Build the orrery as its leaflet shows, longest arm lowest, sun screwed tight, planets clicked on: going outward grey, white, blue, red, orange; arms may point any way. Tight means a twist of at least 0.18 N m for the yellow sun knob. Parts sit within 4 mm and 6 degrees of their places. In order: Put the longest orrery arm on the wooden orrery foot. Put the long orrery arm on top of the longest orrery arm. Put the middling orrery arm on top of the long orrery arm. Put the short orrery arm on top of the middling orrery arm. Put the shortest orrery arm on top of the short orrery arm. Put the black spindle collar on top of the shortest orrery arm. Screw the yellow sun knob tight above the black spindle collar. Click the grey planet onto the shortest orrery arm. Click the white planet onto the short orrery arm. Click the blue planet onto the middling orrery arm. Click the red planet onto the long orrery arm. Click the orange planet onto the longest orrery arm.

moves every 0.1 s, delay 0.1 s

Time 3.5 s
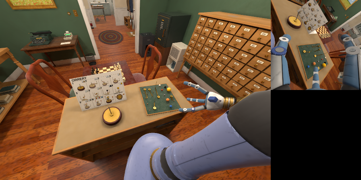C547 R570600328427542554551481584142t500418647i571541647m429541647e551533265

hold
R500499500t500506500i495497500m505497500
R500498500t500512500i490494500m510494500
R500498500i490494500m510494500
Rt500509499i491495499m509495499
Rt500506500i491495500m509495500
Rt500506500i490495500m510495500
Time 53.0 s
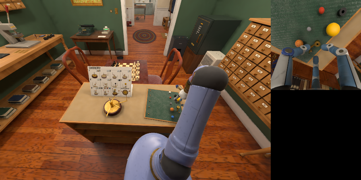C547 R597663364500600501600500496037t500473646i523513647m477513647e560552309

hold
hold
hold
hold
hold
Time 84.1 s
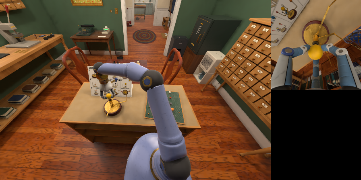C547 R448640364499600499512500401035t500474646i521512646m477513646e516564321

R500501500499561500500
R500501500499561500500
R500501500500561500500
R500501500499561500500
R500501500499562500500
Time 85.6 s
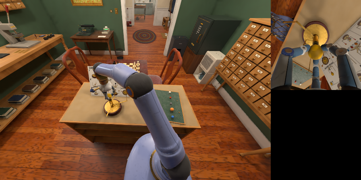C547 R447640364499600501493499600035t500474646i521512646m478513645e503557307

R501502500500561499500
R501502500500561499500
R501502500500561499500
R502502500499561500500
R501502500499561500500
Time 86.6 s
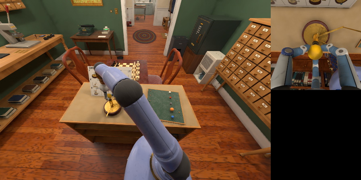C547 R448640364499600499586500448035t500474646i520512645m477512646e494558300

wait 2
Rt500517493i481488490m521487489
Rt500506498i493496497m508495497
Rt500499500i501500500m500500501
Rt500499500i501501500m499500500
Rt500498500i501501500m499501500
Rt500498500i502501500m499501499
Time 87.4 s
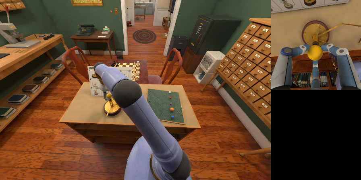C547 R448641364500600499579500438039t500472646i522513645m474513647e493558299

R500500500t500496500i504502500m498502499
Rt500497500m498502499
Rt500499500
Rt500499500i503502500m499501500
R500500500500496500500i503502501m499501501
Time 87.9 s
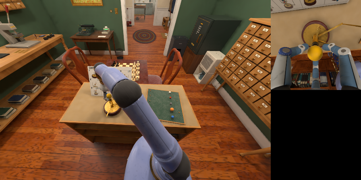C547 R448641364500600499579500438046t500468646i525515645m472515645e493559299

R500500500500477500500t500498500m499501501
R500500500500456500500i502501501
R499499500501445501500
R499499500501442501500i501500500
R500499499500442501500
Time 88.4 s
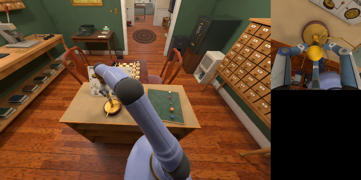C547 R447641364500600500600500497050t500467646i528517647m471516646e495558301

R500499499500442500500
R500499500501443500500
R499500499501443501500
R499500499500442501500
R500500499500442500500e512500510
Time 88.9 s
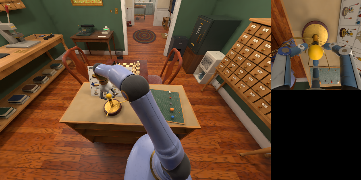C547 R447641364500600501553499585050t500467646i529516646m471516646e500557304

R500500500500442500500
R500499500500442500500
R500499499500443500500
R500500499501442500500
R501500499501442500500
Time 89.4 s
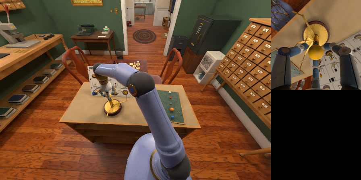C547 R447641364500600501453499588050t500467646i529516646m471516646e505558309

R501499500500442500500
R501499500500443500500
R500500500500443500500
R500500500500442500500
R500500500500442500500
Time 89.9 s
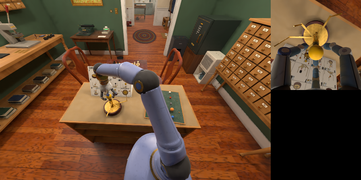C547 R447641364499600501400499503050t500467646i529516646m471516646e510558313

R501499500501442500500
R501499500501443500500
R500500500500442500500
R500500500500443500500
R500499500501442500500
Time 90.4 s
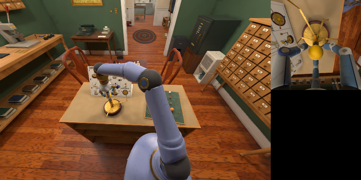C547 R448641364499600500439499421050t500467646i529516646m471516646e514561317

R500499500501442500500
R500500500500442500500
R500500501500446499500
R500500500501466500500
R500500499500487500500
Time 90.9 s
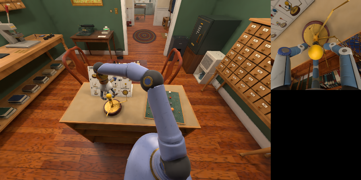C547 R448640364500600500543500410050t500467646i529516646m471516646e517565322

R501499500500498500500
hold
R500500500
hold
Rt500504500i496498500m504498500
hold
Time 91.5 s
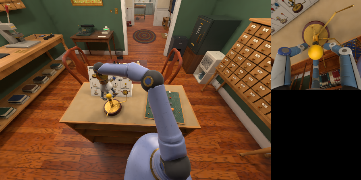C547 R448641364499600500547500412050t500467646i529516646m471516646e517565322

Ri496498500m504498500
Rt500504500i496498500m504498500
Ri496498500m504498500
Rt500504500i496498500m500501500
Rt500499500i499499500m499501500
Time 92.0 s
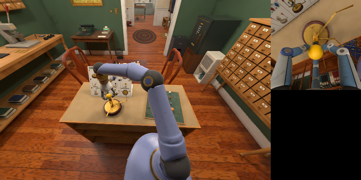C547 R448641364499600500547500412040t500472646i523514647m475514647e517565322

Rt500508497i490494495m512493495
Rt500515494i481489490m521487490
Rt500519492i477486487m525486487
R500500500500512500500t500520491i475485486m526485486
R500501500500534500500t500518492i477486487m524487487
R501502499500551500500t500514494i481489490m519488490
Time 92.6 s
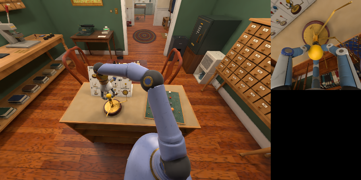C547 R448641364499600500535500406035t500474645i522512646m478514646e517565322

R501502500500558500500t500515494i479489489m520487490
R501501500499558500500t500518492i476488487m522485488
R501501500499558500500t500520491i474486485m525484486e494497494
R501502500499558499500t500521490i473485484m527483484
R501502500499558499500
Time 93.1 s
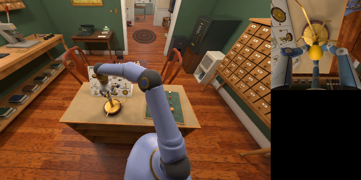C547 R448641364499600500438500421035t500475645i521512645m478513646e514561318

R500502500499558500500
R500501499499558500500
R501502500499558499500
R501502500499558499500
R501502500499558500500
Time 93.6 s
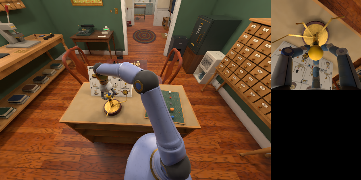C547 R447641364499600500401499514035t500475645i522512645m478514645e510559313

R501502500499558500500
R500502500499558499500t500520491i472485484m525482485
R500502500499558499500
R501502500499558499500
R501502500499557500500
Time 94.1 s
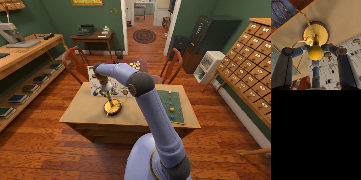C547 R447641364499600500463500593034t500475645i522512645m478513645e505558309

R501502500500558500500
R501502500500558499500
R501502500499558499500
R501502501499558500500
R501502501499558500500
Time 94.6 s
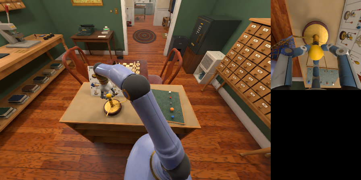C547 R447641364499600500562500578034t500474645i522511645m478513645e501557305

R501502500499558499500
R501503500499558499500
R501503500500557499500
R501503500500558499500
R501503500499558499500
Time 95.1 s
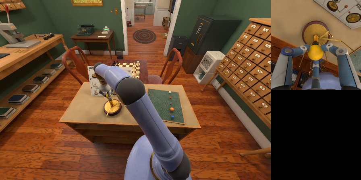C547 R447641364499600500599501486034t500474645i521511645m478513645e496558301

R501503501499545500500
R501503501500523500500
hold
hold
hold
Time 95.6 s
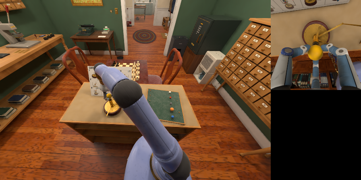C547 R447641364499600501579501438034t500474645i521512645m477513645e494558299

Rt500511496i486493494m514491494
Rt500501500i499500500m501500500
Rt500499500i501500500m499500500
Rt500498500i501500500m499500500
Rt500498500i502501500m499501500
Rt500497500i503501500m499501500
Ri503502500m498502500
hold
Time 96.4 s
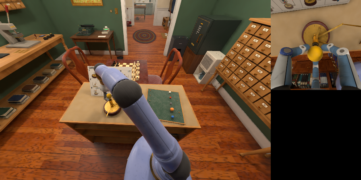C547 R448641364499600500579501438040t500471646i523513646m474514646e493558299

Ri502502500
Rt500498500i503502500m499501500
R500499500500487500500t500498501i504502501m499501500
R500499500500465500500t500498501m499501500
R500499500500449500500t500498501i502501501
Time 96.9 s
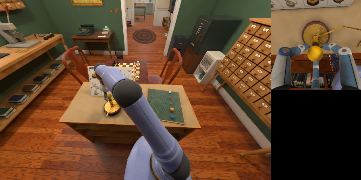C547 R448641364499600500583501444047t500468646i527516646m472516646e494558299

R500500500500443501500
R499499499500442501500
R500499500501442501500m499500500
R500499500501442501500
R500500500501442500500
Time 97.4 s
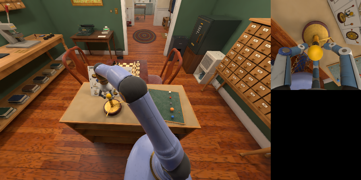C547 R448641364499600500588501548050t500467647i529516647m471516646e498558303

R499500499500442500500
R499500499500442500500
R500499500500442501500
R501499500500442501500
R501500499500442500500
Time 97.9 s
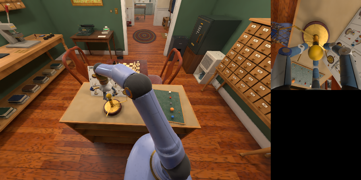C547 R447641364499600500502500600051t500467647i529516647m471516646e502558307

R500500499501442500500
R499499499501442501500
R500499500500442501500e511502511
R501499500500442500500
R501500500500442500500
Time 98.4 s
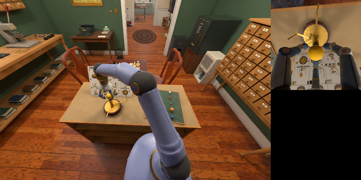C547 R447641364499600500414499551051t500467647i529516647m471516646e507558311

R500500499500442500500
R500499500501442500500
R501499500501442500500
R501500499500442500500
R500500500500442500500
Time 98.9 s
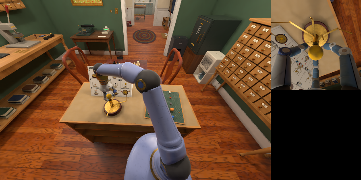C547 R448641364500600500413500451051t500467647i529516647m471516646e511560315

R500499501500442500500
R500499500500442501500
R501500500500442501500
R501500501501442500500
R500500501501442500500
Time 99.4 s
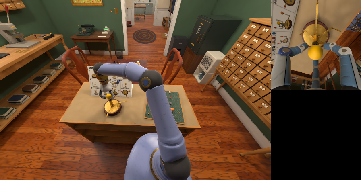C547 R448641364499600500500500400051t500467647i529516647m471516646e515563320

R500499500501455500500
R501499500500477500500
hold
R499500500
hold
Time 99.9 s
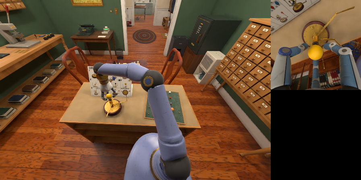C547 R448641364500600500550500413051t500467647i529516647m471516646e517566323

Rt500505500i496498500m504498500
hold
Rt500505500i496498500
Rt500505500i496497500m504498500
Rt500505500i496497500m504498500
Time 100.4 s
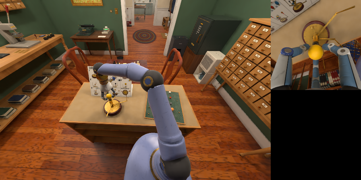C547 R448641364500600500549500413043t500471647i525515647m474515646e517566323

Rt500501500i496497500
Rt500505498i495497498m505498498
Rt500514494i484491492m516491493
Rt500523490i474486485m525485486
Rt500525488i472484482m528483483
R501500500500512500500i472485483
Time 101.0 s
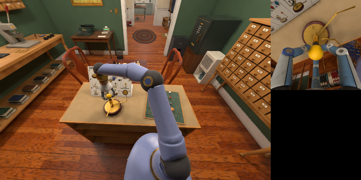C547 R448641364500600500549500413036t500474646i522512646m477514646e517566323

R501501499500535500500
R501501499500552500500t500523489i473485484e496495494
R500501499499557500500m527483484
R500501499499558500500
R500501499500558500500
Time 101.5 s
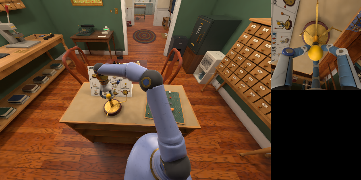C547 R448641364499600500488500401035t500475646i521512645m477513646e516564320

R500501499499559499500
R500502499499559500500
R500502500499558500500
R500501500499558499500
R500502500499558499500
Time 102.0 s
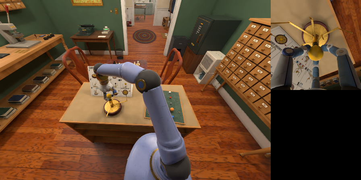C547 R448641364499600500404499471035t500475646i521513645m477514646e512560315

R500502500500558500500
R500502500500558500500
R500502501499558500500
R500502501499558500500
R500502501499558500500
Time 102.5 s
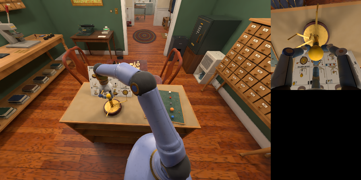C547 R447641364499600500427499569034t500475646i521513646m477514645e507558311

R501502501499558500500
R501502501499558500500
R501502501499559499500
R501502501499559499500
R501502501500558499500
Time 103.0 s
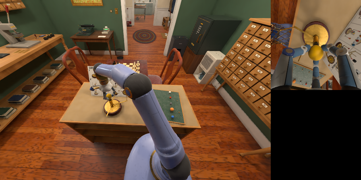C547 R447641364499600500524500597034t500475646i521512645m477513645e502558307

R502502501500558499500
R502502501500558500500
R502502501499558500500
R502503500499558499500
R502503500499558499500
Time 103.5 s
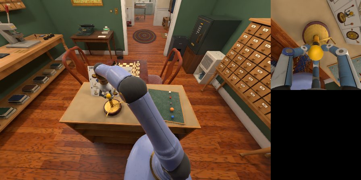C547 R447641364499600500596501527034t500475646i521512645m477513645e498558303

R502503500500558499500
R502503500499558499500i474484484
R502503500499546499500
R502503500500523499500
hold
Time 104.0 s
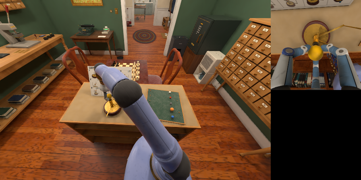C547 R447641364499600500580501440034t500475646i521512645m477513645e494558299

hold
Rt500518493i480488490m521487490
Rt500506498i493496497m508495497
Rt500499500i501500500m500500501
Rt500499500i501501500m499501500
Rt500499500i502501500m499501500
R500501500500500500500t500498499m498501499
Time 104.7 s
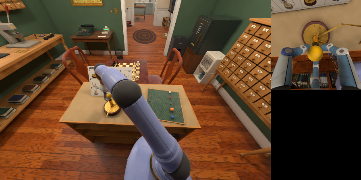C547 R448642364499600500579501438038t500473646i522512645m475514646e493558299

Rt500495500i505503501m496502500
Rt500495500i505503501m496503500
Ri505503501m497502501
hold
R500499500500496500500i502501500
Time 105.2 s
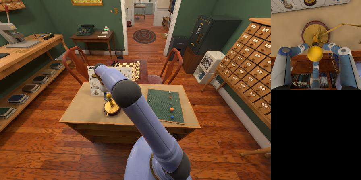C547 R448642364499600500579501438048t500468646i527515646m471516646e493558299

R500499500500476500500
R500499500500455500500
R500500500500444501500
R500500500500442501500
R500499500501441501500
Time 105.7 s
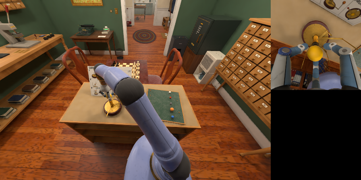C547 R448642364499600500600501498050t500467646i529516646m471517647e495558301

R499499500501441501500
R500499499500441500500
R500500500500442500500
R500500500500442501500
R500499499500442501500
